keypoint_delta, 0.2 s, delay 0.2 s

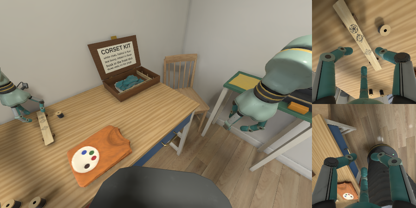R 276 325 254, 2 98 17, -11 17 -98, 40, tips 0 -28 147, 24 14 147, -24 14 147. L -630 446 406, 1 100 0, 72 -1 69, 62, tips 0 39 147, 34 -20 146, -34 -19 147. Base. Camera 551, 0 68 73, 100 0 0

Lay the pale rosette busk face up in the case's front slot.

R502501501500499505499500496t500499500i500500500m499500500 L501500501504499503498499497t500501500i501499500m500500500 B496507492
